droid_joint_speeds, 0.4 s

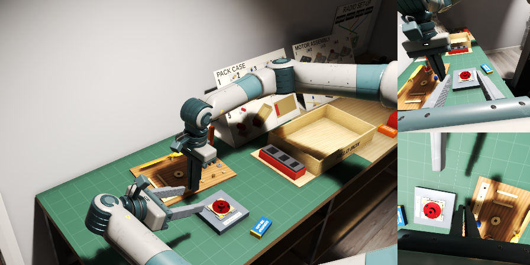R joints 73 29 -84 90 -105 87 0, 639 -138 65, 0 0 -100, 88 -48 0, 5. L joints 49 10 -32 59 -80 104 -85, 610 -9 137, -49 -79 -37, -85 53 0, 70. Torso joints 748. Base. Camera 392 681 835, 23 -80 -56, -95 -31 5

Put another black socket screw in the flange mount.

[0.01, 0.13, -0.06, 0.39, 0.00, 0.01, -0.40, 0.96, 0.00, 0.00, 0.00, 0.00, 0.00, 0.00, 0.00, 0.46, 0.000, 0.000, 0.000, 0.000]
